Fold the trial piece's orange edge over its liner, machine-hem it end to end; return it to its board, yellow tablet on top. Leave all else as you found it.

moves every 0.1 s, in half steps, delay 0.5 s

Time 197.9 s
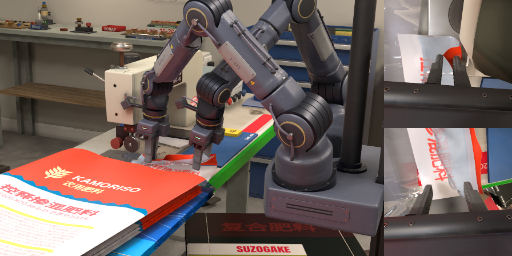C517 R504644633487593534545475586052e564537641 L467651657487598512540495591016e507540603

hold
R503500501501500502500
hold
hold
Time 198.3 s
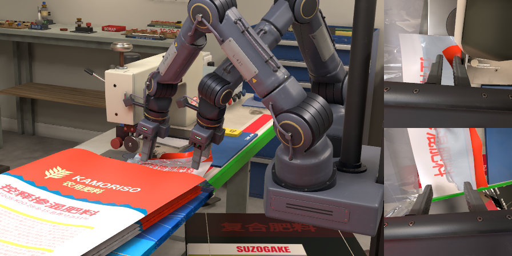C517 R504643633486593534545475586052e564537640 L466651658480597515541494591016e509538604

hold
hold
hold
hold
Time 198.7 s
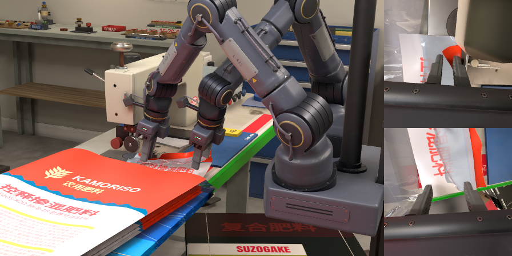C517 R504644633486593534545475586052e564537640 L466651658480597515541495591016e509539604

Le493506499
Le485510487
Le478516477
Le474518473
Le473522471
Le473524471
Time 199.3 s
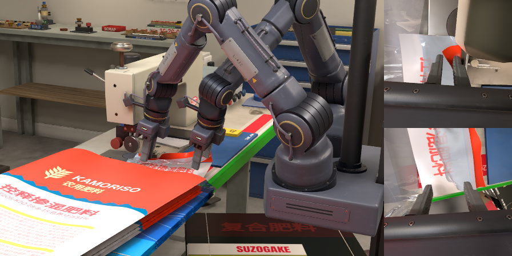C517 R504644633486593534545475586052e564537640 L466651658480597515541495591016e508539603

R501492502503500501500 L499504503504502503500e479518475
R496480502509502505500 L492504506509504509500e490506485
R493476503510502511500 L486502509513506514500
R488482508509500514500 L485502510512506516500
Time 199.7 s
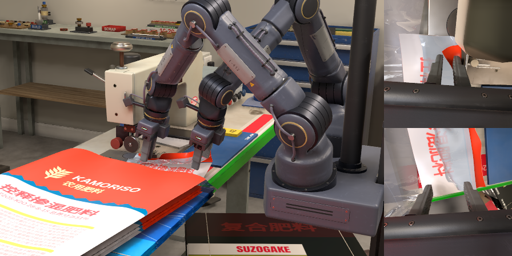C517 R504644633486593534545475586052e564537640 L466651658480597515541495591016e504542597

R483490510506500517500 L483504510509506518500
R478496510508500521500 L485504510509506518500
R478498509510500520500 L485504510508504516500
R480496505508500516500 L486504509509504514500e519490535
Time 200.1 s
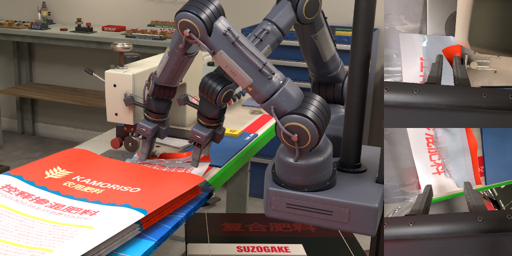C517 R503641633482590539547473584052e567537638 L464651659475595521544492590016e502543593

R487496504505500511500 L490504507507504510500e517490532
R495498503503500505500 L497504504
hold
hold
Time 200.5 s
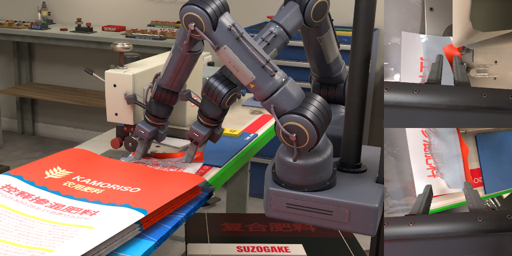C517 R498639635469584545551474582052e570538633 L460650661463588529549492587016e505541597

hold
hold
hold
Re489494514
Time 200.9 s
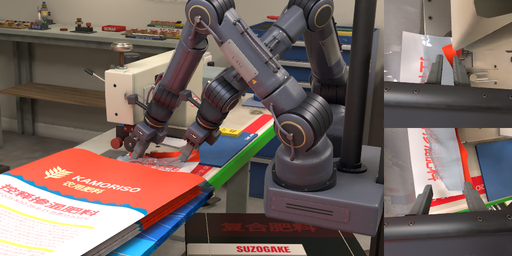C517 R496639635466582546552475582052e571540630 L459650662461587531550492586016e507539601

Re481492525
R499502498500500500497e480498518
R497510488502502499500e479510503
R493518486e477518493
R493524490498500501500e482516491
R496530495496496502500e488512493
R497532499495496503500
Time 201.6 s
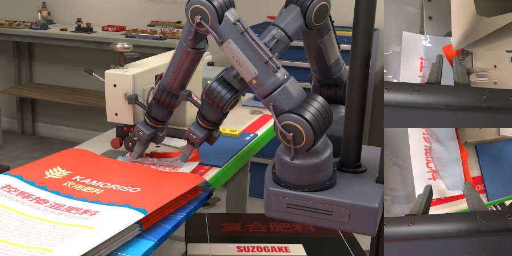C517 R496639635466582546551475582052e568539634 L459650662461586531550492586016e507539601

R501530502493496503500
R502524504489494505500
R501520502487492506500
R502520504487490506500
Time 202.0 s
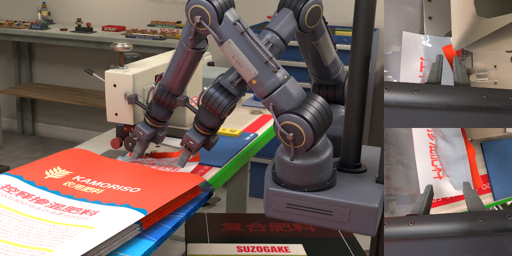C517 R495644633467582546552475582049e564542632 L459650662461586531550491586016e507539601

R502518504487490506500
R502512504486492507500
R501508502485492505500
R502510504487490504500
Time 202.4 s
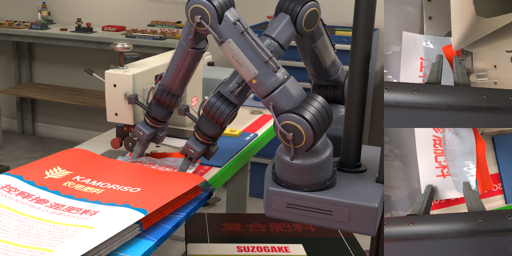C517 R494650633463584540549481585049e564543632 L459650662461586531550492586016e507539601

R502508504491492504500
hold
hold
hold
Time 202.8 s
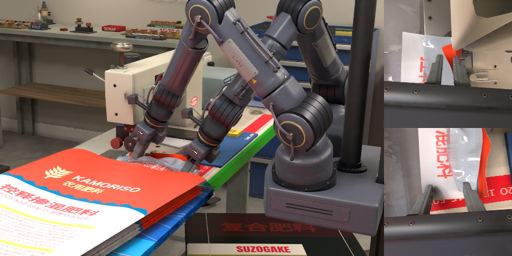C517 R494653634456585528544493590049e565541633 L459650662461586531550492586016e507539601

hold
hold
L503502501508508498500
L504502500514516498504
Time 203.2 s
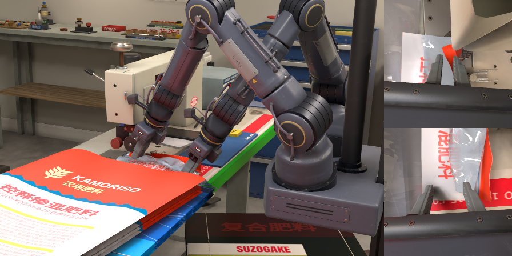C517 R494654634452585521540500592049e566540633 L459650662461586531550492586016e507539601

R504504503501504497500 L504502500513522500500
R503504505501510497500 L503502501508526503500
R502504508502512499500 L501504502503528505500
R502504508502512499500 L499504503500526504500
R503504510502514499500 L502504504502528504500
R501504511502514499500 L499504503502526504500
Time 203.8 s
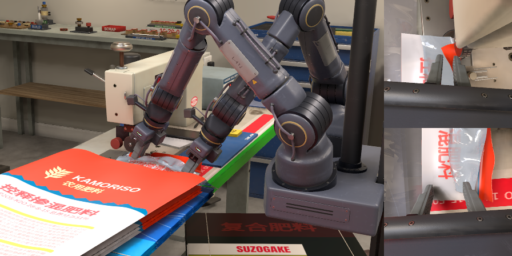C517 R494654634453585521540500592049e566540633 L459650662464584540556486581016e505540595

R502504508500508500500 L499506503497512508500
R503504505496500502500 L499508503492498511500
L502506504494494505500
L501504502498496501500
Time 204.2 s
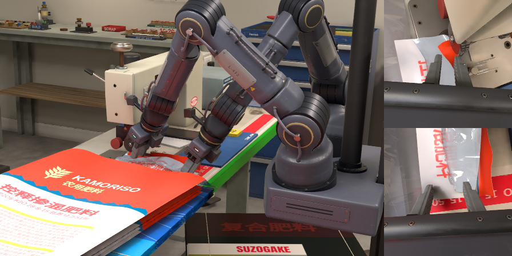C517 R494654635455586525548500588049e565541632 L459650662470582548572487568020e498547582

hold
hold
hold
hold
